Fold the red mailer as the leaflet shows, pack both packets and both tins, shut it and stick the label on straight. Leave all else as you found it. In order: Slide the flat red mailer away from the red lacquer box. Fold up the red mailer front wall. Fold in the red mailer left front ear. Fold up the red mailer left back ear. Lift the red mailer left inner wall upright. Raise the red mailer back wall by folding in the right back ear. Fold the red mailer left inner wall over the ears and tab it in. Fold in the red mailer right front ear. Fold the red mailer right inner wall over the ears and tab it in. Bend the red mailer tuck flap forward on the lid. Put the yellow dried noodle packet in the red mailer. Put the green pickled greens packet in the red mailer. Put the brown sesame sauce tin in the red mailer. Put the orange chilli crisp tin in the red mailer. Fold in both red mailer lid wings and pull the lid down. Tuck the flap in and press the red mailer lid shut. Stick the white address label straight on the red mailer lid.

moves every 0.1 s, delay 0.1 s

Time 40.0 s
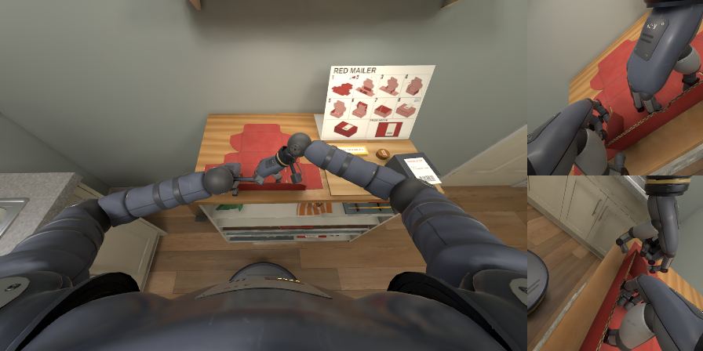C557 R504653338509600501400509498042t515519625i521574625m504577625r488576622l473578609e589601298 L474647335500600500500500400032t516485608i515420609m506457574r490460566l478461560e396604286 E500557

L505503504i501512499
Ri501519500 L505503503t501490500i500498500
Rm500498501 L505504502t500495500
L505504502t499500500i500500499
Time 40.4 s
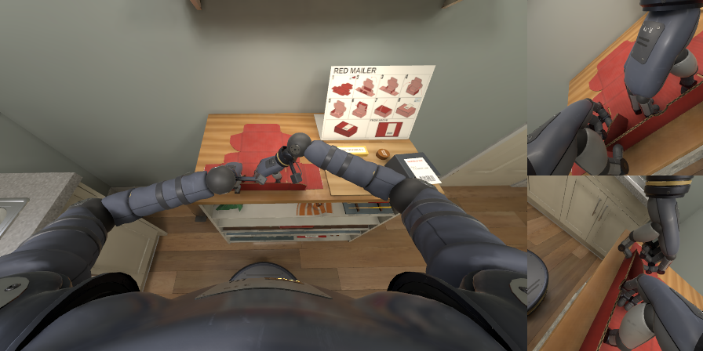C557 R504653338509600501400509498042t515519625i521575625m504576625r488576622l473578609e589601298 L476647335500600500500500400015t517474607i517430608m506457573r490460566l478461560e398605287 E500557

Rm499497501 L505503501t500502498i502513497m500500499r500499499l501500499
L504503500t501493495i504521492m500500497r500500497l501500497
L504503500t502480490i505526487m500500497
Ri501515501 L503502500t502480491i503519490m500500497r500500497l501500497
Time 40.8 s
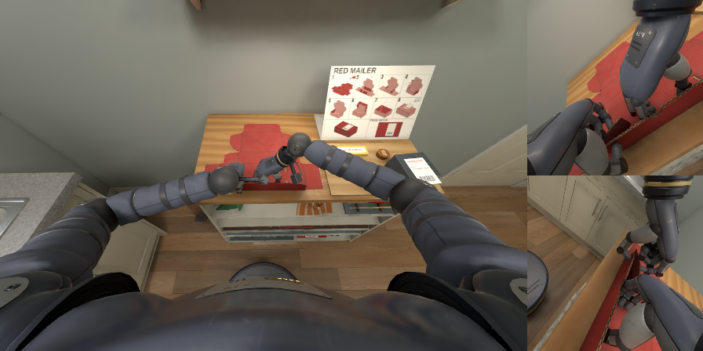C557 R504653338509600501400509498042t515519625i521577625m504576626r488576622l473578609e589601298 L478648335500600500500500400010t517472605i518437605m506457571r490460565l479461559e400605287 E500557

Ri501514501 L503501501t503482492i502512497m500500497r500500497l501500497
Rm500498500 Lt503481491m500500497r500500497
Ri501513501 L504502502i502513496m500500497r500500497l500500498
Lt503484490i502512496m500500497r500500497l500500498
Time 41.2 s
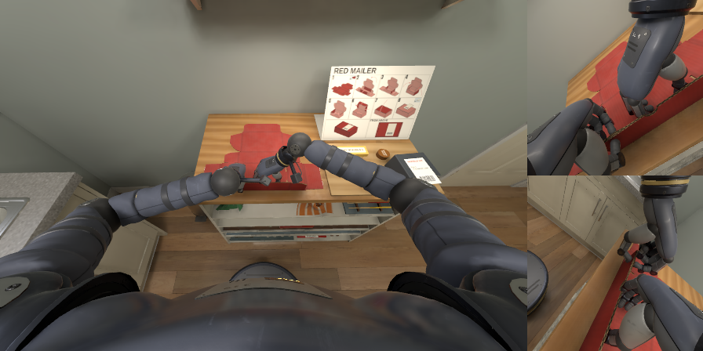C557 R504653338509600501400509498042t515519625i521577626m503574626r488576622l473578609e589601298 L479647334500600500501500400000t517466605i520446603m507456568r490460561l479461555e401606287 E500557

Rm501501500 L504504501t503488492i501509498m500500497l500500498
Ri500512501 Lt503493495i501505500m500500497r500499498l500499498
Lt502497497i500502501m500499498
Ri500512500 Lt502500499i500501501r499499499
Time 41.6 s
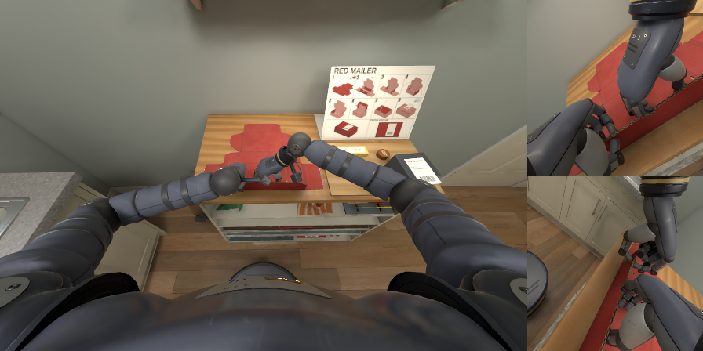C557 R504653338509600501400509499042t515519625i521577626m504574626r488576622l473578609e589601298 L479647334500600501501501400000t517464605i519446606m507456564r491460558l479460552e401606287 E500557

Ri500511500 Lt502502500i499500500r499499499l500499499
Lt500501500i500500499
R503515500i500510501m499501500 L500501503t499499500r501500500l500501500
Ri500509501 L500499504t499500500i500499500l500501501
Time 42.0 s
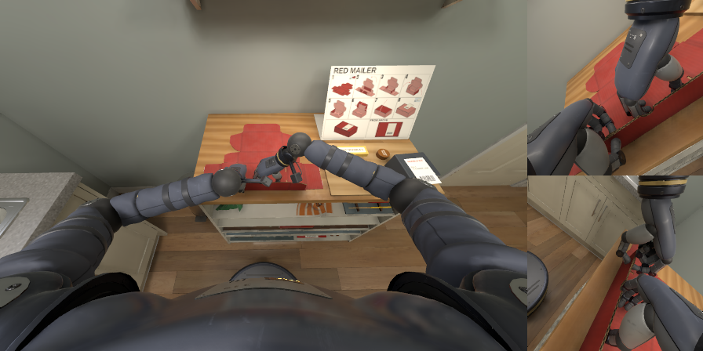C557 R504653338509600500400509498042t515519625i521578625m504575626r488576622l473578609e589601298 L479648334500600500500500400001t518466605i519444607m507455563r490459557l478459551e401606287 E500557

Rm499501500 L500498505t499502500i500498500
Ri500508501 L499495505t500504500i500497500
L499488505t500505500i500493500m500501502r500501502l501500501
Ri500507502 L500482505t499515500i498483500m500501506r500502503l500500503
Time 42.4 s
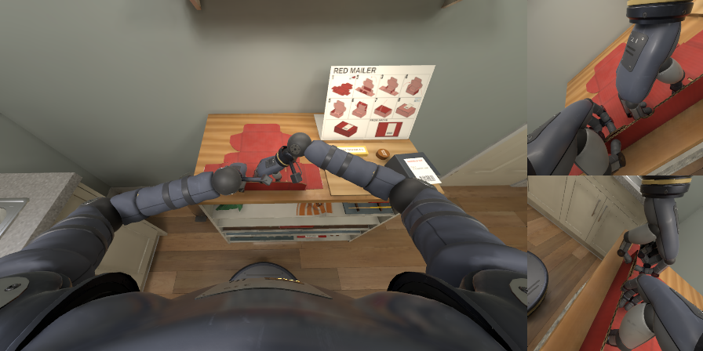C557 R504653338508600500400508498042t515519625i521578625m504575625r488576622l473578609e589601298 L479646334500600500500500400004t517468605i519442607m507455563r491459557l478460552e401606288 E500557

L500478505t496522503i497475501m500502507r499500505l500501503
Ri499506501 L498480507500503500500t498515503i497484502m500501507r499500504
Rm501500500 L496490512501509499500t500505501i499495501m500500505l501501504e487486502
L493498517503514498500t501498500m500499504r500500502
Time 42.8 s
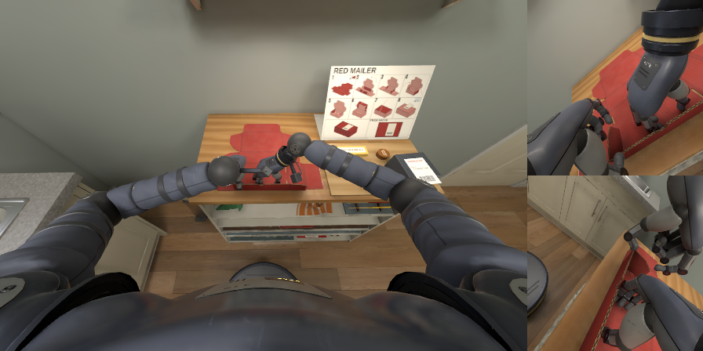C557 R504653338508600500400508498042t515519625i521577626m503575625r488576622l473578609e589601298 L479637336500600501498501400034t515487608i516419608m507458570r490460562l478461555e401603291 E500557

Ri500506501 L491501519503516497500r500500502l500499503
L491501519503517497500r500500502l500500501
Ri500506501 L492500519503517498500r500500502l500500501
Ri500506501 L492501519503516498500
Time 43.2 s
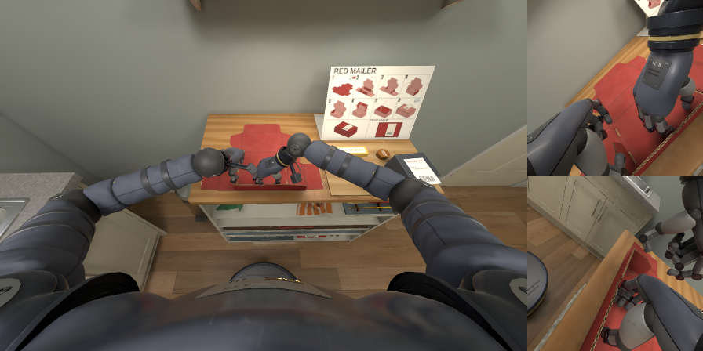C557 R504653338508600500400508498042t515519625i521576625m504575625r488576622l473578609e589601298 L476637343504600505475505403032t516486608i516421609m507457574r490460564l479461559e392597288 E500557

L492501518503516497500
L491501518503517497500
Ri500505501m499500500 L491501519504517497500
L492501519504516497500
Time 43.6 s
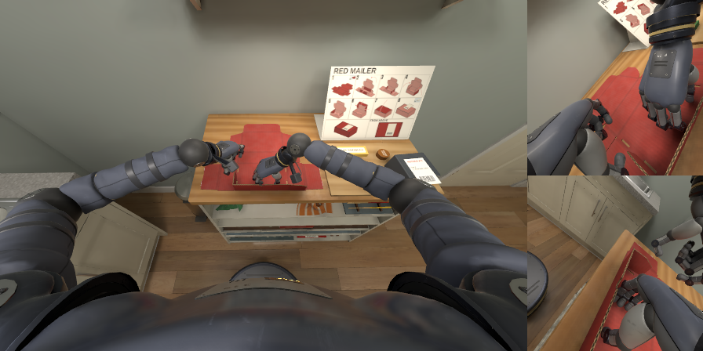C557 R503653338508600500400508498042t515519625i521576625m504575625r488576622l473578609e589601298 L473637351509599508451511413032t516486608i516421609m507457574r490460566l479461559e386591286 E500557

L492501518503516498500
L492501519503517498500
Ri500505501 L492501519503517498500
Ri500504501 L491501519503516498500
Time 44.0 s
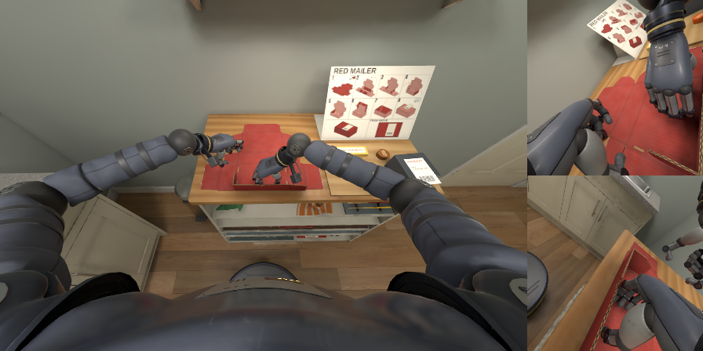C557 R503653338508600500400508498042t515519625i521576625m504575625r488576622l473578609e589601298 L469636358514598510432518429032t516486608i516421609m507457574r490460566l479461559e383585287 E500557

L491501519503516498500
L492503519503516497500
Rm501500500 L493507518503514498500e509506507
L492513517502511498500e511509507
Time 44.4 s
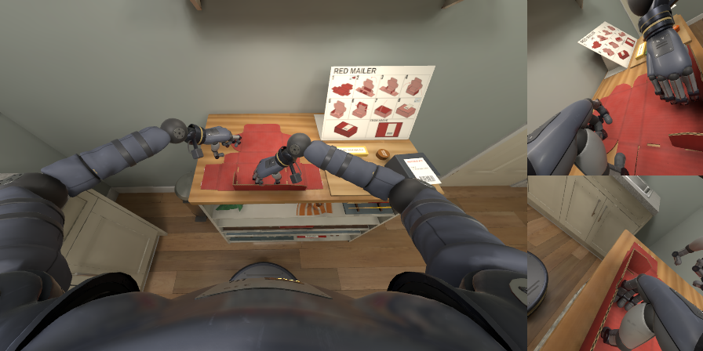C557 R503653338508600500400508498042t515519625i521576625m504575625r488576622l473578609e589601298 L466636366520597511418523448032t516486608i516421609m507457574r490460566l479461559e385583290 E500557

L492520516501507499500
L492527516501503500500
Ri499504502 L491531515
L492528512
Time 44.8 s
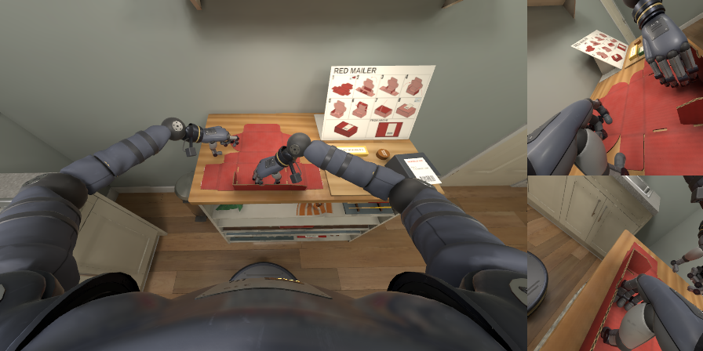C557 R503653338508600500400508498041t515519625i521576625m504575625r488576622l473578609e589601298 L462644373523597511413526459032t516486608i516421609m507457574r490460566l479461559e391588293 E500557

L496516507500500500500
Ri500504501
hold
L500501502
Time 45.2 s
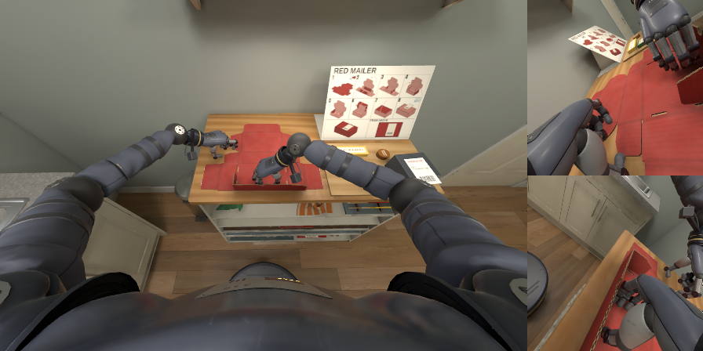C557 R503653338508600500400508498041t515519625i521575626m505575625r488576622l473578609e589601298 L460651375524597511413526459032t516486608i516421609m507457574r490460566l479461559e395592294 E500557

L500504503
L500510503
L500514502
Ri500504500 L501513502
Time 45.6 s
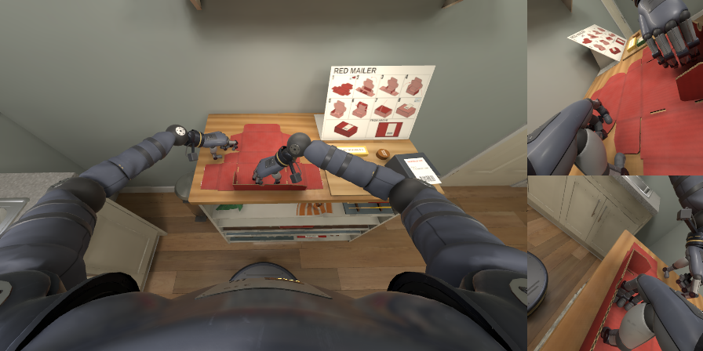C557 R503653338508600500400508498041t515519625i521575626m505575625r488576622l473578609e589601298 L460654376523597511413526459032t516486608i516421609m507457574r490460566l479461559e395593294 E500557

L501510502
hold
hold
Rm499500500 L502503502
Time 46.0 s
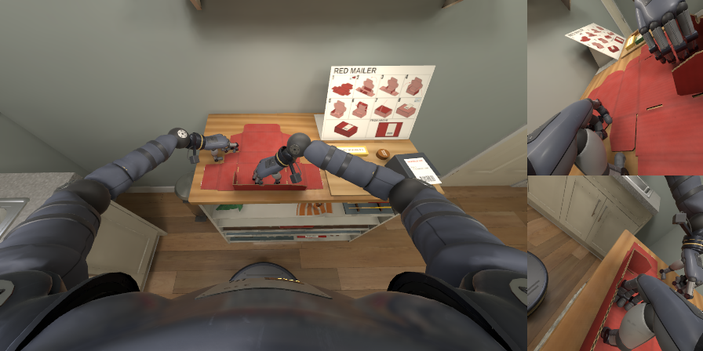C557 R503653338508600500400508498041t515519625i521576625m505575625r488576622l473578609e589601298 L460656376523597511413526459032t515485608i516421609m507457574r490460566l479461559e397595294 E500557

L504502502
L506502502
L506501502
L503499502
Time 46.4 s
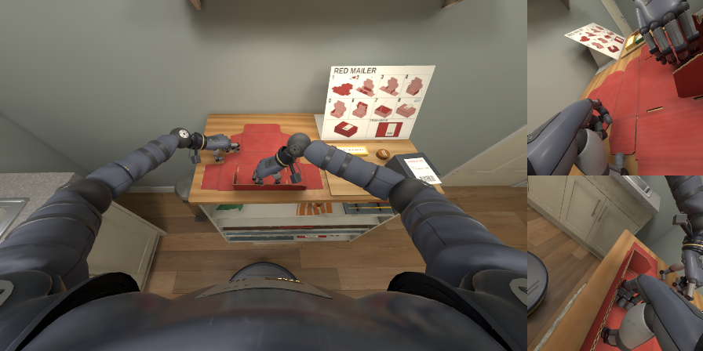C557 R503653338508600500400508498041t515519625i521576625m504575625r488576622l473578609e589601298 L461656376523597511413526459032t515486608i516421609m507457574r490460566l479461559e397595294 E500557

Ri500503502 L503496502
Rm500501501 L503493502
L504491502t501499500
L505490502
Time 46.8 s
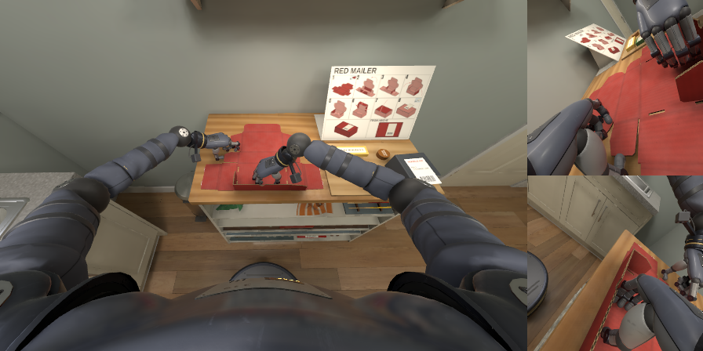C557 R503653338508600500400508498041t515519625i521575625m504575625r488576622l473578609e589601298 L462654376523597511413526459033t515486609i516421609m507457574r490460566l479461559e397594294 E500557

L507489502t502499500e497492503
L509487502e497491504
Ri499505501m501501500 L513486502t502498499e498492504
L516487501t502498499
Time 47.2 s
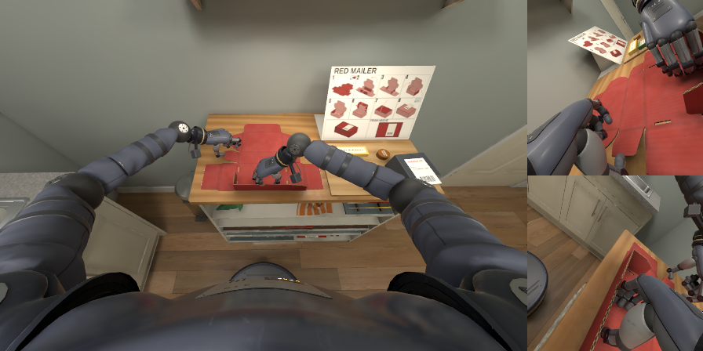C557 R504653338508600500400508498041t515519625i521574626m504575626r488576622l473578609e589601298 L464648376523597511413526459033t515487609i516421609m507457574r490460566l479461559e396591295 E500557

L519490502
Ri500505501 L522494503
Ri500505501 L525499504t502499500
L526505503
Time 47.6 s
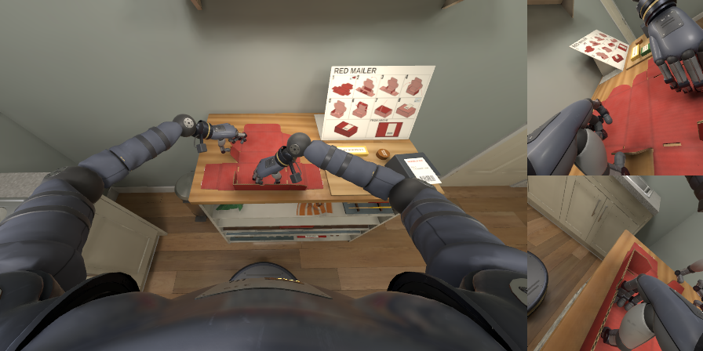C557 R504653338509600501400509498041t515519625i520575626m505576626r488576622l473578609e589601298 L471642376523597511413526459031t517484607i516421609m507457574r490460566l479461559e396588298 E500557

Rm499500500 L525511503t500501501
Ri501504501 L524516503t499502502
L522518503t498504502
L521514502
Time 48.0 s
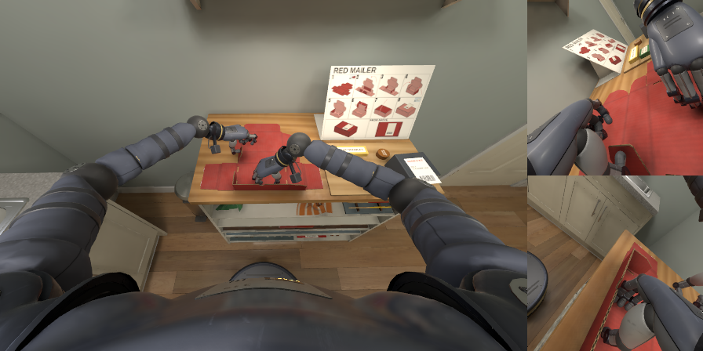C557 R503653338508600500400508498042t515519625i521575626m504576625r488576622l473578609e589601298 L481645376523597511412525459031t517485608i516421609m507457574r490460566l479461559e402589301 E500557

L518515501e514505505
Rm500499500 L514517502
L509509503
L505488502
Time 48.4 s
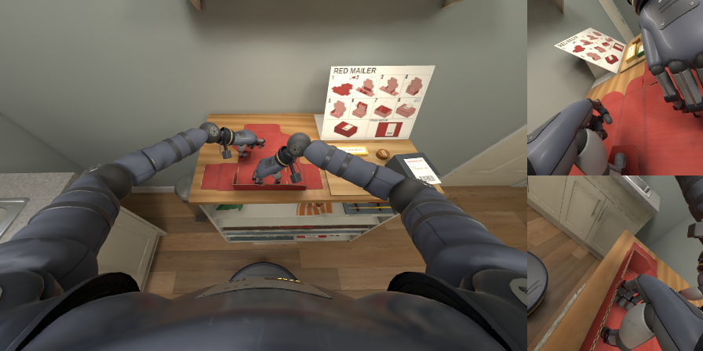C557 R503653338508600500400508499041t515519625i521575626m504575625r488576622l473578609e589601298 L489652376523597511413526459032t516486609i516421609m507457574r490460566l479461559e408593303 E500557

L500470502
L496467501500501500500
L490472497500503500500
Rm500501500 L480482490500506500500e479489493
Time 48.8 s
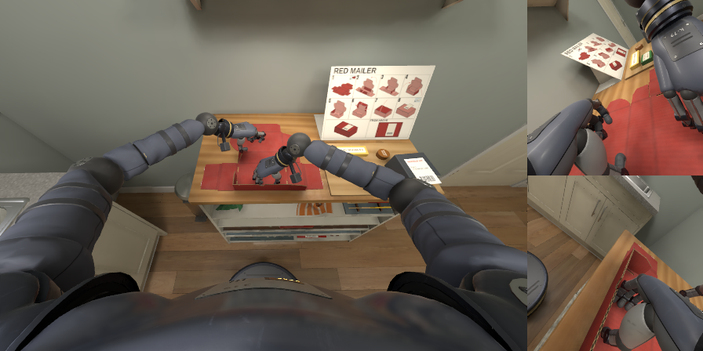C557 R503653338508600500400508499041t515519625i521575626m504575625r488576622l473578609e589601298 L488639376523597511412526460032t516486609i516421609m507457574r490460566l479461559e405588304 E500557

L472491482499509500500
Ri499503500 L465497476499511500500t500499499
L462500473499513500500
L462501473499514500500
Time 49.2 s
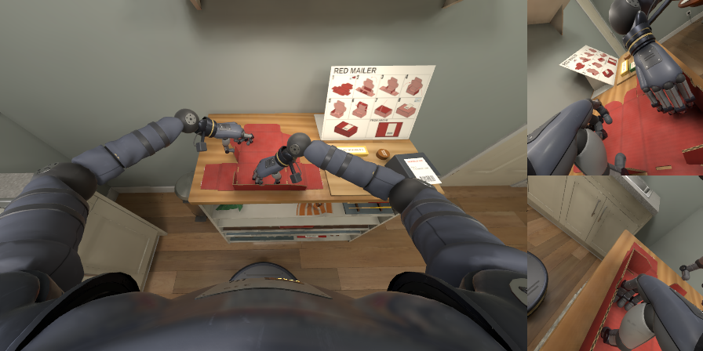C557 R503653338508600500400508498041t515519625i521575625m504575625r488576622l473578609e589601298 L475635366524597508407526473032t516486608i516421609m507457574r490460566l479461559e394585298 E500557

L463501474499513499500
L463502474499513500500
Ri500503502m501500501 L465505477499512500500e482495482
L469511482499509500500e487497486
